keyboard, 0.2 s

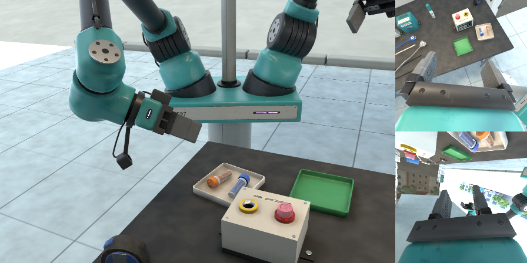R -29 301 618, 89 45 2, -22 38 90, 46. L 363 135 766, -54 55 -63, -60 26 75, 94. Camera 450, -2 44 90, 100 5 0

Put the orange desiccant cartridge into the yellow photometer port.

R> d7 f15 s3 i3 q8 j2
